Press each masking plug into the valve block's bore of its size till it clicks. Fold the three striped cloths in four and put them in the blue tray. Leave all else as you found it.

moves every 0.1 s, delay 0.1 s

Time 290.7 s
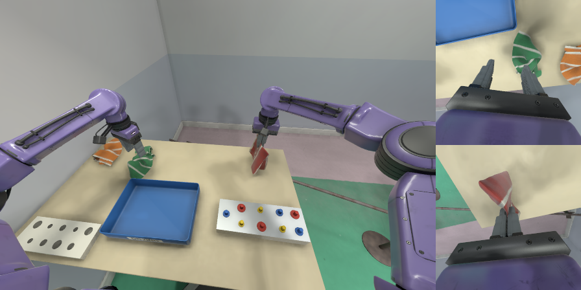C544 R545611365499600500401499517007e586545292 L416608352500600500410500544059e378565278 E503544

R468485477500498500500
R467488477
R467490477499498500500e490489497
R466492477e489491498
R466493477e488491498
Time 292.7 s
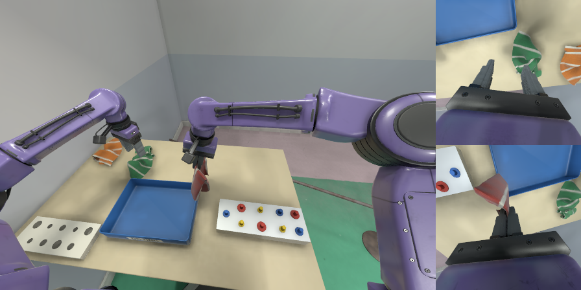C544 R479602328480598502403480511006e564532289 L416608352500600500410500544059e378565278 E503544

R460502485501500508500
R460503485501500508500
R459503485501500508500
R459503485501500508500
R460504486501500508500e479507502
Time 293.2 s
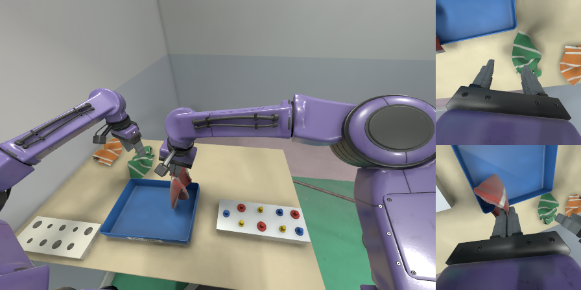C544 R461603321468595504406468511006e555533290 L416608352500600500410500544059e378565278 E503544

R460505487501500508500e479510503
R460505488501500508500e479513505
R459506488501500508500e477513503
R461506489501500508500
R465506490500500507500
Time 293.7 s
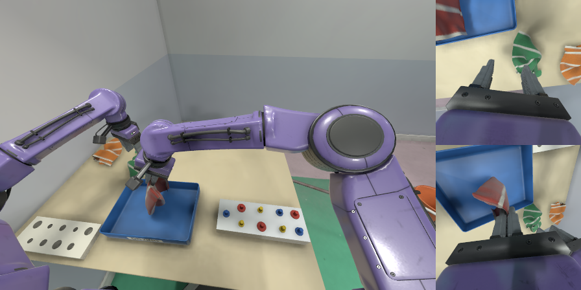C544 R442605315458590505410457510006e545538291 L416608352500600500410500544059e378565278 E503544

R472504492501500505500
R479504494501500504500
R486503496501500503500
hold
hold
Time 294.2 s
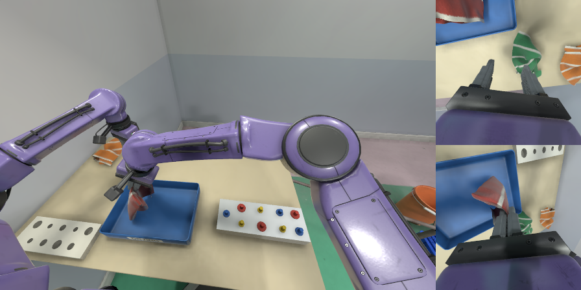C544 R430607312451587506414451510006e536541290 L416608352500600500410500544059e379565278 E503544

hold
hold
hold
hold
hold
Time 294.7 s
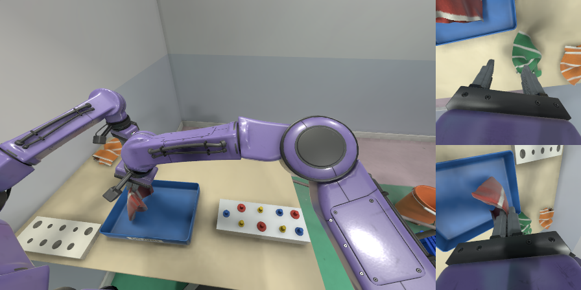C544 R429607312450587506414450510006e536541290 L416608352500600500410500544059e378565278 E503544

hold
hold
hold
hold
Re502504503
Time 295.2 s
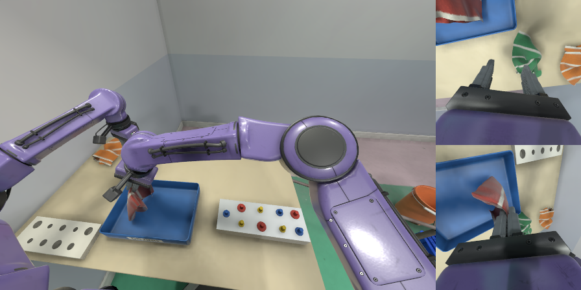C544 R429607312450587506414450510006e536541290 L416608352500600500410500544059e378565278 E503544

Re504513509
R500500500e507522514
R500500500e508529517
Re507534517
Re506536515
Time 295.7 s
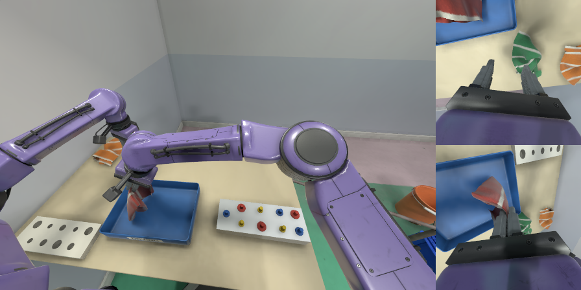C544 R429607312450587506414450510006e538547294 L416608352500600500410500544059e378565278 E503544

R501500501500499500500e504535512
R504499503501497500500e504523508
R509498507502495499500e506514506
R514497511503492497500
R519496515504489495500
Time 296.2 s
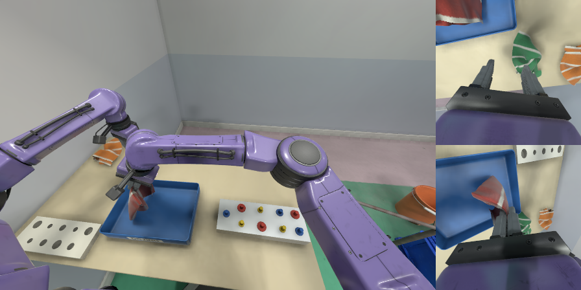C544 R430607313451587505413450506006e541560299 L416608352500600500410500544059e379565278 E503544

R524496519505485494500
R527496521505483493500
R528496522506482493500
R527497522506482493500e508503502
R526498522506482493500e506504502
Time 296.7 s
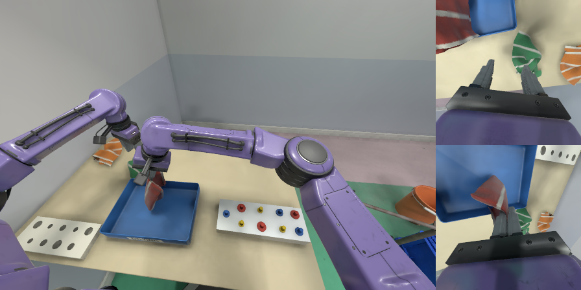C544 R441606321458591501410459483006e545561300 L416608352500600500410500544059e378565278 E503544

R524499520506482492500e503504501
R522499520507482492500e499502501
R520500519507482492500e498502500
R518500519507482492500
R515500518506482493500
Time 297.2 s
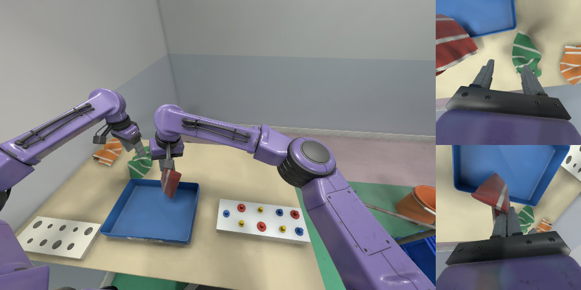C544 R452605331469595500415472454006e547562301 L416608352500600500410500544059e378565278 E503544

R512499517506482493500
R510500516506482493500
R508501516507481494500
R506504516506481495500
R505507516506481496500e491509499
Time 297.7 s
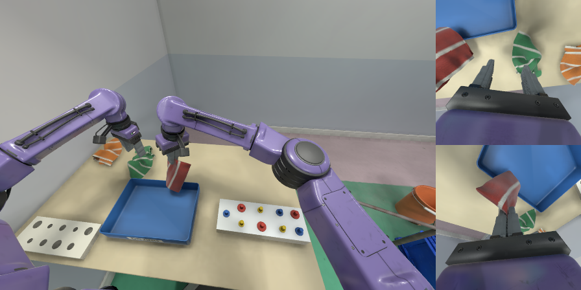C544 R457605339479598502430486430006e543562300 L416608352500600500410500544059e378565278 E503544

R505510516506481497500e491511501
R504513515506480497500e493512500
R504514515506480497500e492510500
R504516513506480496500e494511499
R503517511506481497500
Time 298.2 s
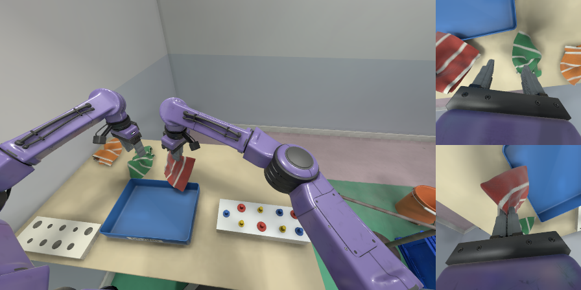C544 R459610346483599505455497411006e540567300 L416608352500600500410500544059e378565278 E503544

R502518509506481497500
R502518507506482497500
R501519500507485497500
R500521490508490497500
R498520479508495498500e518508505
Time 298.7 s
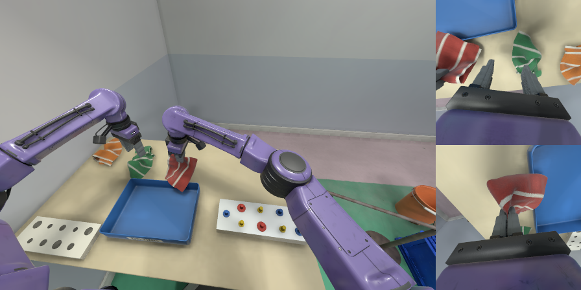C544 R460618349486599510482507402006e539571300 L416608352500600500410500544059e378565278 E503544

R497519470508498499500e516507506
R497517466507500499500e515506504
R497516464507501499500
R497516464508501499500
R496515465509501499500
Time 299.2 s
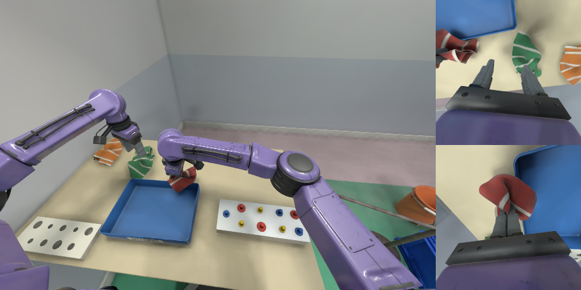C544 R459627337488597522486520403006e546574302 L416608352500600500410500544059e378565278 E503544

R496514465510502499500e498496500
R496515464510502499500e494496499 Le500501500
R496517463509501499500e491498498
R496519465509501498500e487503497
R496516466508501498500e484502496
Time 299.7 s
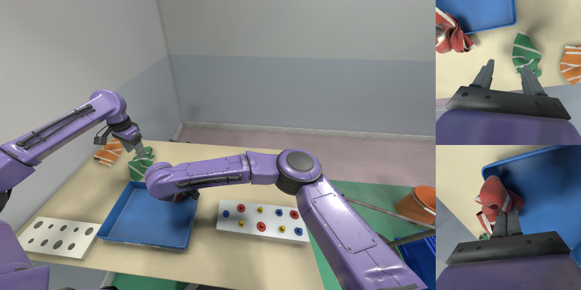C544 R457634321490592537485535408006e546572302 L416609352500600500410500544059e378565278 E503544

R496516465508501499500e484503496
R497514468507501499500
R497512473506501500500
R498510481505501499500
R499507486
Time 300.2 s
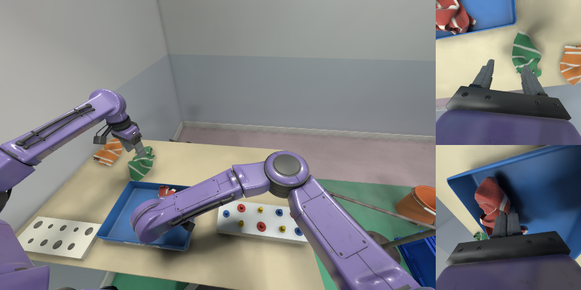C544 R455641306493587548484547413006e538572300 L416609352500600500410500544059e378565278 E503544

R499503492502500500500
hold
hold
hold
hold
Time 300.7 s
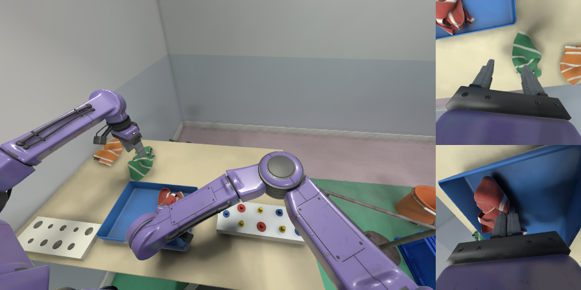C544 R455643302493586551483549415006e536572299 L416609352500600500410500544059e378565278 E503544

hold
R501499500500500500510
R501497500500500500522
R500496500
R500494499
R500493497
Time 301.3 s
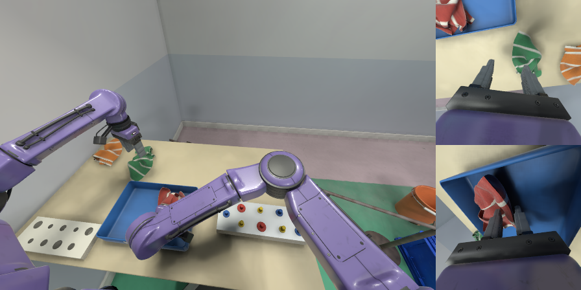C544 R455642302493586551483549415028e536571299 L416609352500600500410500544059e378565278 E503544

R500490495e498498499
R500486492
R500481490
R502475488
R503471488499501500507e501483498
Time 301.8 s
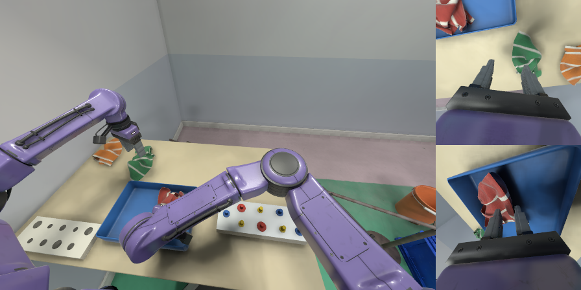C544 R455636300493586551484549415028e536568299 L416608352500600500410500544059e378565278 E503544

R505469491496503501500e507485500
R508471495491506503507e514490503
R512473498488508504500e521491505
R515475500486509505506e525493506
R519476502486510505500e529494506
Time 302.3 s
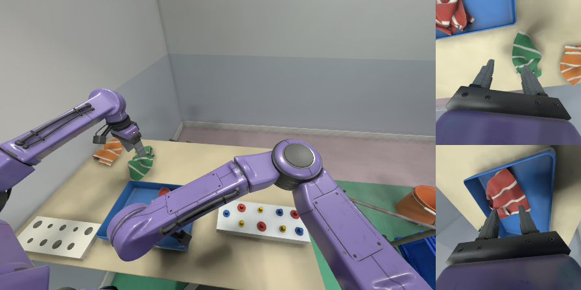C544 R458623296493590544477541412042e540562299 L416608352500600500410500544059e379565278 E503544

R521477504486510506506e533496506
R524479507487509505500e535498505
R525481509487508505504e536500504
R524484510489507504500e532500502
R521487509491507503500e527501501
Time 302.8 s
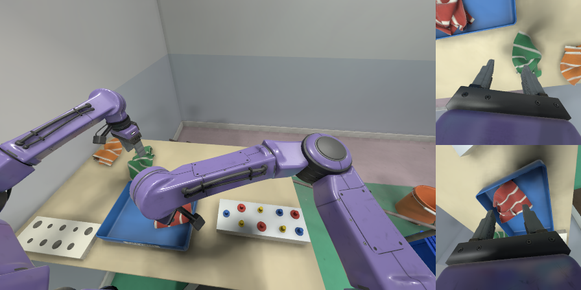C544 R468613298490596525462519410058e555560302 L416608352500600500410500544059e378565278 E503544

R516491507493505502500
R512494506495503501500
hold
R503499502499501500500
hold
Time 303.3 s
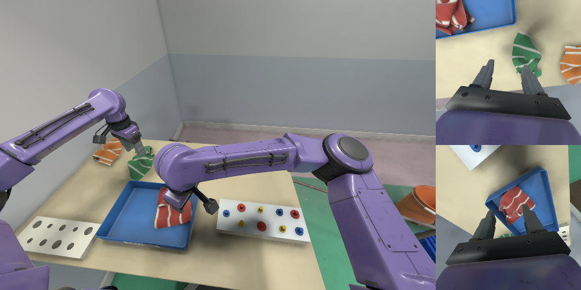C544 R475608302488598515455508411058e565560302 L416608352500600500410500544059e378565278 E503544

hold
hold
R507499502500500501500 L499501499500498500500
R515498505 L498503499500496500497
R525496508500500502500e529505498 L497505498500493500500
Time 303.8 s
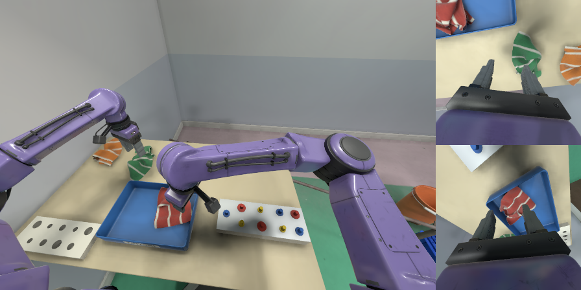C544 R476608302487598515454508411058e566560302 L416608352500600500410500543057e379565278 E503544

R534495510500499503500e538509496 L496507497500491500500
R543494513500499503500e549511492 L494509495500488500500
R551493516500500503500e556511486 L493510495500486500495
R554492516500500504500e556513481 L492511495500485500500
R555492517500500504500e557513476 L492511495500485500497
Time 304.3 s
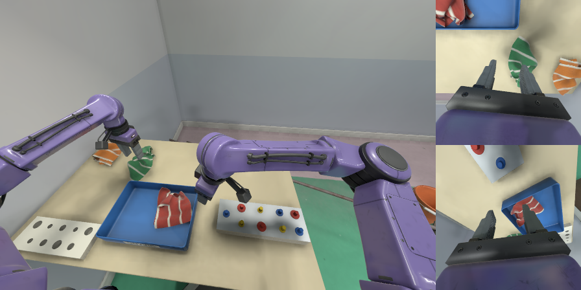C544 R494606308482597515454506411058e584564299 L413612350500600500404500527051e377566276 E503544

R555492517500499504500e554514472 L492511495500485500500
R556493517500499503500e549513469 L492512495500484500496
R556493517500499503500e546514466 L492511495500484500500
R556492517500500504500 L492511495500484500497
R556492517500500504500 L491511495500485500500
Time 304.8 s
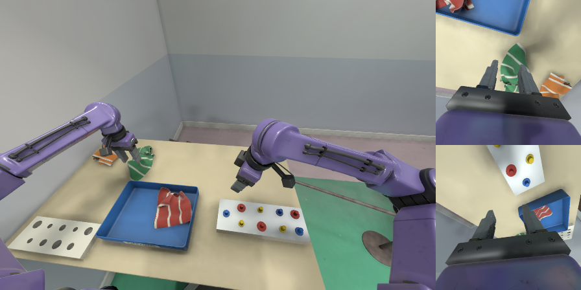C544 R519602316476596516455503411058e608570286 L410617348500600500400500502041e375568272 E503544

R554492517500500504500 L492511495500485500500
R549493516500499503500e525507468 L493510495500487500500
R542494514499500503500 L493509496500488500497
R533495510 L495507497500491500500
R524496507500500501500 L496505498500493500500
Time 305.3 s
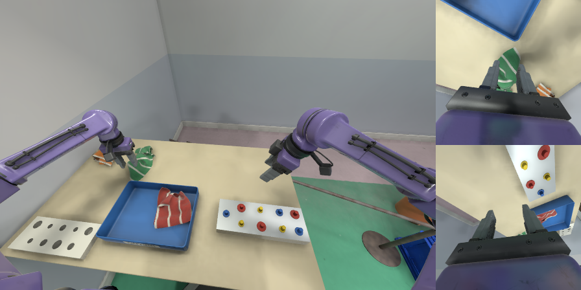C544 R541599323470594515455500410058e622574270 L406622346500600500402500481038e373569269 E503544

R514498504
L499501499
hold
hold
hold
L498506501500501500500
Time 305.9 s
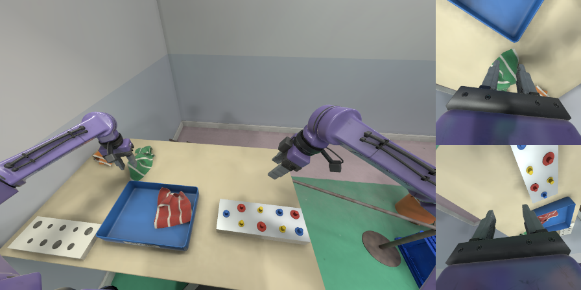C544 R546599324469594515456500410058e625574266 L405623346500600500403500476038e372570268 E503544

L497512502500503500500
L495521503500505500500
L494527504500506500497
L494531503500507500500
L496531502501507501500
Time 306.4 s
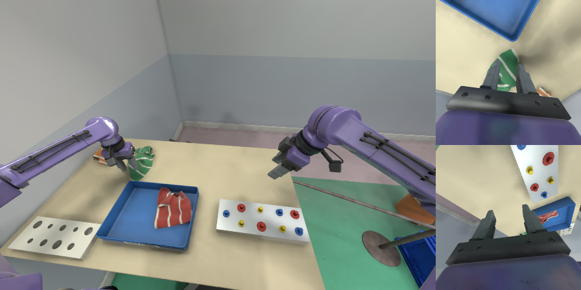C544 R546599324469594515456500410058e625574266 L404630347500600500402500481035e372571269 E503544

L498531501
L499530500
L500527500500501500500
L500521501
L500512500
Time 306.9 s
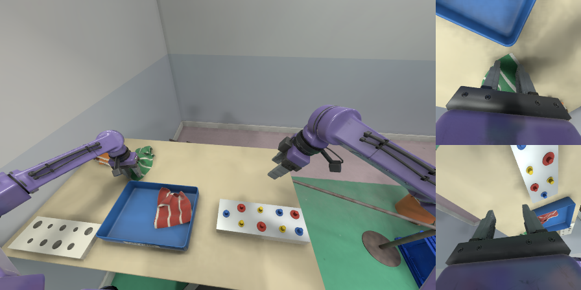C544 R546599324469594515456500410058e625574266 L403644347499600500401499488035e373574270 E503544

hold
hold
hold
hold
hold
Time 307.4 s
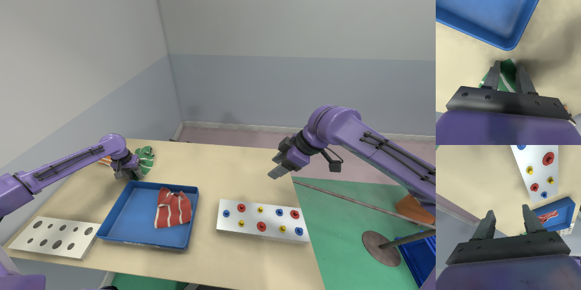C544 R546599324469594515456500410058e625574266 L403647347500600500401500488035e373574271 E503544

L500501500
L500503500
L500504500
L500504500
L500503500
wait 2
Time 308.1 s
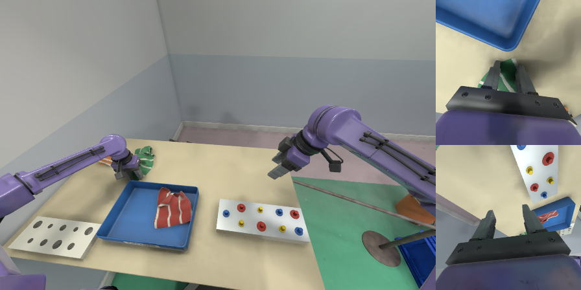C544 R546599324469594515456500410058e625574266 L403648348499600500401500488035e373574271 E503544

L500503500500500500495
hold
hold
hold
L500504500500500500494
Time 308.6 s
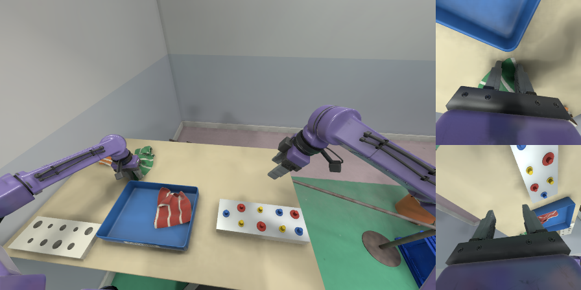C544 R546599324469594515456500410058e625574266 L403648348499600501401500488030e373574271 E503544

L500503500
L500503500499500500493
hold
L500504500499499500494
hold
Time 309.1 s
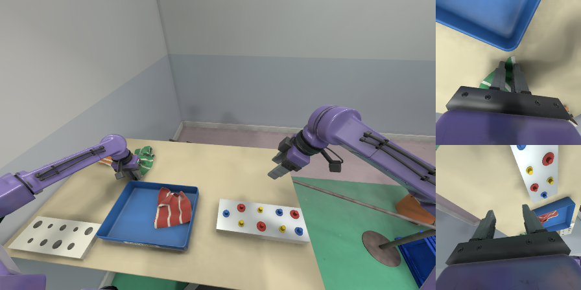C544 R546599324469594515456500410058e625574266 L403648348499600500401500488011e373574271 E503544

L499503500500500500496
hold
L499503500500500500495
hold
hold
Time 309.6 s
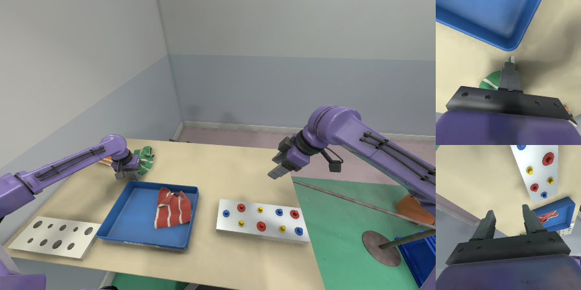C544 R546599324469594515456500410058e625574266 L403648348499600500401499488000e373574271 E503544

hold
L499493500
L499485500499500499500
L499477500
L500477500
L501483500
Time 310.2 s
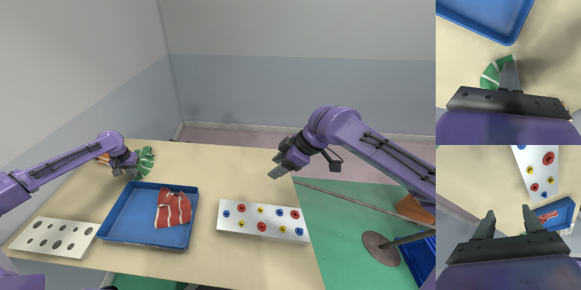C544 R546599324469594515456500410058e625574266 L403642347500600500401500488000e373573270 E503544

hold
L500498500
hold
hold
L501500500500498500510
L502500500500495500500
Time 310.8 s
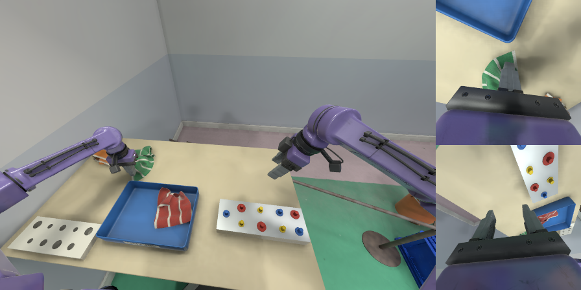C544 R546599324469594515456500410058e625574266 L403639347500600500401500488000e373572270 E503544

L502501500500491500500
L502501499500487500510
L503501499500484500500
L503502499500482500510
L503503499500480500500
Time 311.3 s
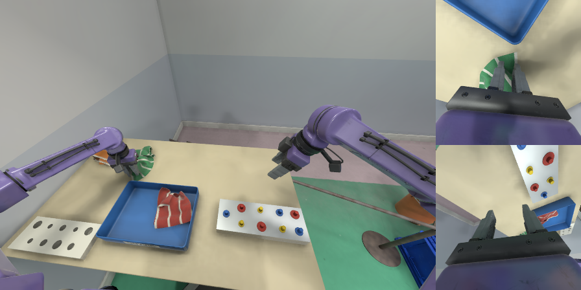C544 R546599324469594515456500410058e625574266 L403639347500600500404500473020e373572270 E503544

L503504500500480500510
L502504500500480500500
L501506500500480500500
L500510500500483500500
L500514500500486500500e500506501
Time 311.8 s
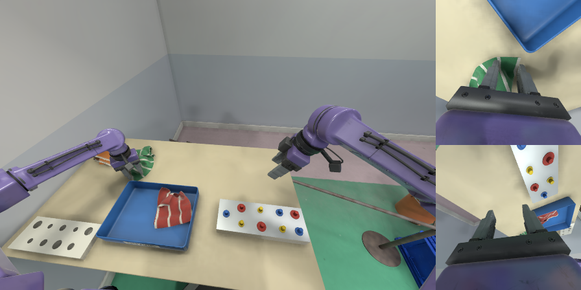C544 R546599324469594515456500410058e625574266 L405641347500600500417500445040e373571271 E503544

L500515499500491500500
L500513499500494500503
L500507500
L500503500
hold
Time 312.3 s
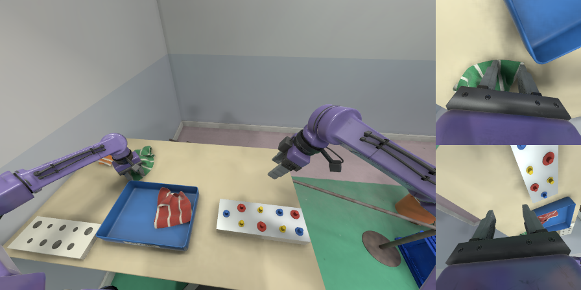C544 R546598324469594515456500410058e625574266 L405647347500600500426500433043e374573271 E503544

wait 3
L500501500
L500502500
L500503500
L500503500
L500504499500500500497
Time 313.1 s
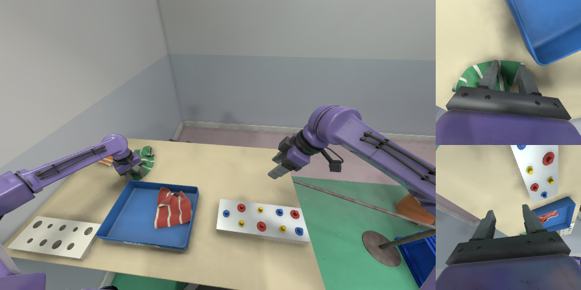C544 R546598324469594515456500410058e625574266 L405647347500600500426500433043e374573272 E503544

hold
hold
L500504500
hold
hold
L500504500500500500503
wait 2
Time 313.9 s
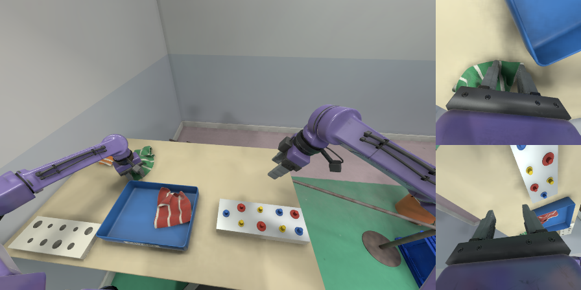C544 R546598324469594515456500410058e625574266 L405647348500600500426500433043e374573272 E503544

L500504499500500500497
hold
hold
hold
L499504500499500500497
hold
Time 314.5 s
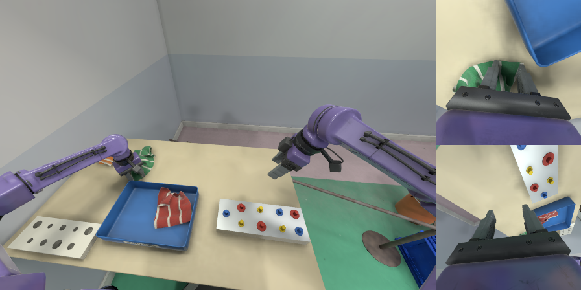C544 R546598324469594515456500410058e625574266 L405647347500600501426500433040e373573272 E503544

L499503500
hold
L499503499500500500495
L500504499
hold
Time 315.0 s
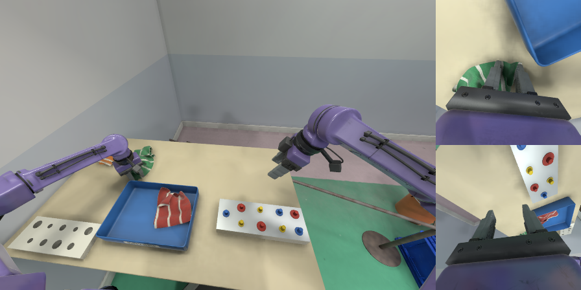C544 R546598324469594515456500410058e625574266 L405647347500600500426500433032e374573272 E503544

hold
L500503500499500500495
hold
hold
L499504499
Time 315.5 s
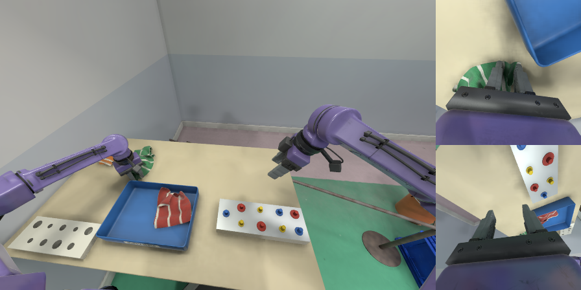C544 R546598324469594515456500410058e625574266 L405647347500600500426500433027e374573272 E503544

L499503499500500500496
hold
L499504500
hold
hold
